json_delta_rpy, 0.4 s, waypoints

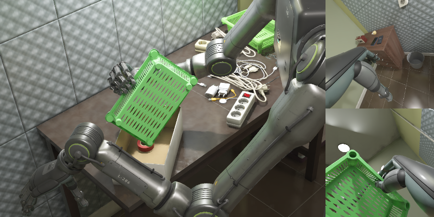R 575 -193 326, -36 93 9, 57 15 81, 0, tips 18 48 148, 26 64 149, 5 62 148, -14 59 144, -33 62 130. L 729 266 285, 0 0 -100, -100 0 0, 114, tips 18 13 147, 25 -124 148, 5 -124 149, -15 -125 145, -33 -123 122. Camera 327 1128 1251, 10 -79 -61, -100 -6 -8

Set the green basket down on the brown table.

{"right": {"position": {"x": -21.1, "y": 80.1, "z": 12.7}, "rotation": {"roll": -26.5, "pitch": -5.6, "yaw": 3.9}, "thumb": {"thumb_x": -0.9, "thumb_y": 27.9, "thumb_z": -12.9}, "index": {"index_x": -2.1, "index_y": -17.8, "index_z": -8.0}, "middle": {"middle_x": 0.2, "middle_y": -3.6, "middle_z": -1.5}, "ring": {"ring_x": 0.2, "ring_y": -1.6, "ring_z": -0.7}, "little": {"little_x": 1.2, "little_y": -2.3, "little_z": -0.8}}, "left": {"position": {"x": 0.1, "y": 0.1, "z": 0.6}}}
